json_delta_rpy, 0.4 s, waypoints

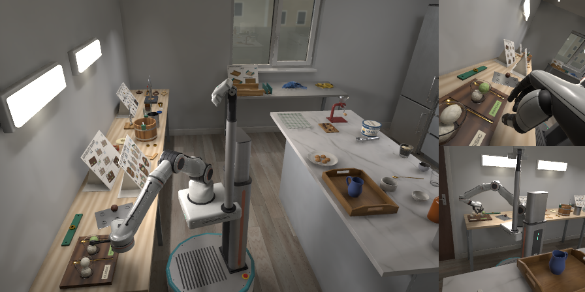R 570 270 137, 20 -30 -93, -16 -95 27, 24, tips 21 37 178, 28 96 179, 7 70 165, -14 54 146, -27 49 93. Base. Camera 446 1437 1242, -29 -83 -47, -95 32 1

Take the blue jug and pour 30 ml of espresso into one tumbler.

{"arm": {"position": {"x": -30.6, "y": -26.5, "z": 90.6}, "rotation": {"roll": 4.8, "pitch": -4.9, "yaw": -4.0}, "grip": 0.52, "thumb": {"thumb_x": 0.1, "thumb_y": -33.1, "thumb_z": -0.6}, "index": {"index_x": -6.4, "index_y": 33.8, "index_z": -0.9}, "middle": {"middle_x": 2.3, "middle_y": -8.9, "middle_z": -59.3}, "ring": {"ring_x": 0.0, "ring_y": 1.2, "ring_z": -48.7}, "little": {"little_x": -3.0, "little_y": 6.2, "little_z": -8.6}}}
